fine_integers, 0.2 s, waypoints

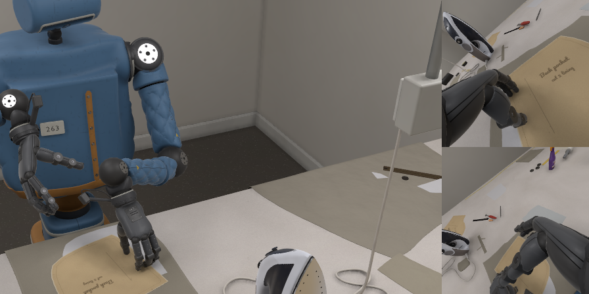R 518 -109 267, 43 69 -58, 60 -70 -39, 96, tips 17 -13 122, 29 106 124, 6 107 125, -18 107 121. L 525 39 17, 0 0 -100, -97 -23 0, 51, tips 17 -13 124, 27 -80 125, 6 -81 124, -16 -82 121. Camera 1659 -324 1022, -77 40 -50, 45 89 3
51819,-10892,26701,-22676,-5934,-8734,9600,1682,-1267,12194,2905,10594,12350,560,10698,12462,-1797,10677,12109,52463,3925,1703,-24617,19493,-56,5142,1704,-1274,12369,2661,-8043,12470,560,-8090,12429,-1570,-8165,12107

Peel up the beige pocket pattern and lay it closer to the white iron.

51919,-10823,26649,-22682,-5935,-8734,9600,1682,-1266,12195,2905,10593,12351,560,10697,12462,-1797,10676,12109,52464,3912,1503,-24618,19516,-76,5135,1709,-1321,12392,2654,-8079,12476,560,-8093,12460,-1566,-8129,12106
